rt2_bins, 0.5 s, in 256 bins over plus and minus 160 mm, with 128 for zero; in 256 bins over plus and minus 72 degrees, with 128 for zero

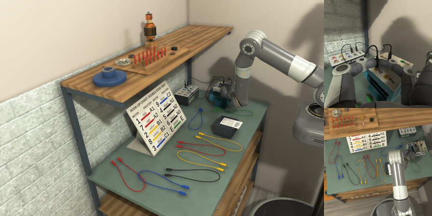R 655 -334 178, 68 -73 -7, -73 -68 -1, 3, tips 0 -16 159, 30 126 156, 0 10 161, -30 124 158. Base. Camera 160 1200 910, 47 -73 -49, -86 -51 -6

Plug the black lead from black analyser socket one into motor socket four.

0 129 127 141 126 130 128 232 128 112 135 128 128 128 128 150 139 128 124 131 128 128 128
